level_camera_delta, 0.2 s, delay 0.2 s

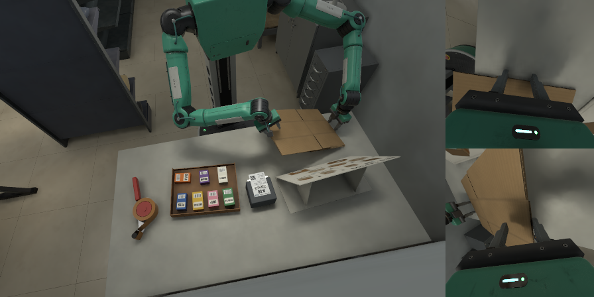R 183 894 631, 38 91 13, -86 41 -30, 53. L 557 1053 761, -6 100 -2, 33 0 -94, 50. Base. Camera 1066, -6 86 51, 100 7 0

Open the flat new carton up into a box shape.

R474552490497500509499 L498502499501500498501 B500500500
